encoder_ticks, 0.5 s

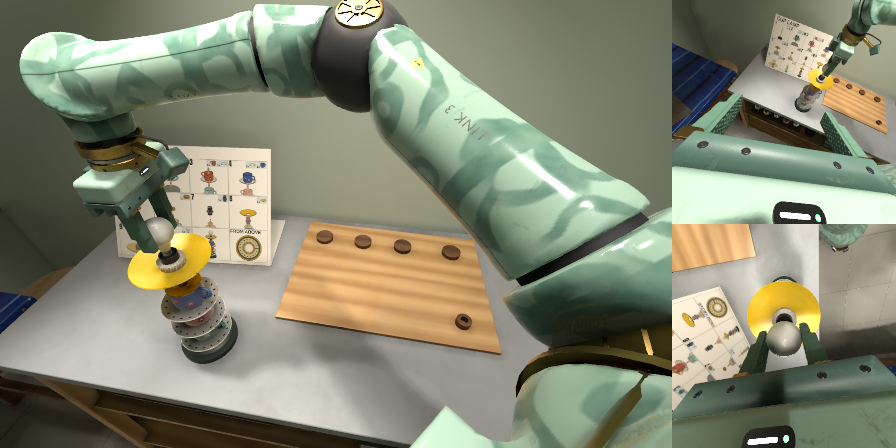R joints 119 9 -113 67 147 -98 36, 560 -57 301, 1 0 -100, -71 70 0, 43. L joints 20 80 33 139 -104 85 -5, 385 279 469, 70 -48 -53, -56 -83 1, 110. Torso joints 332. Base. Head -39 40. Camera 134 -53 597, 59 -48 -64, -63 -78 0
3403,2155,759,2813,3723,937,2456,43,2273,2955,2419,3629,861,3016,1994,110,332,0,0,2048,1604,2503

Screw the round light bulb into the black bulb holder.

3403,2150,753,2807,3736,940,3169,33,2272,2954,2419,3630,860,3016,1994,110,332,0,0,2048,1604,2504
